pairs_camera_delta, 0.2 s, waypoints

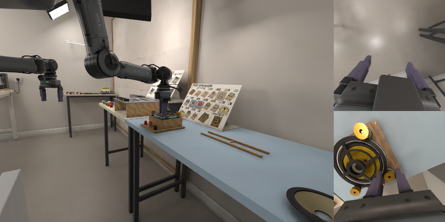R -21 13 817, -4 98 18, 29 19 -94, 35. L -718 -72 948, -4 98 18, 100 4 0, 94. Camera 1055, 4 -98 -18

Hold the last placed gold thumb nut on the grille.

R: position x=+0 y=-9 z=-2 rotation rx=+0.0 ry=-0.3 rz=-0.1 grip=+5
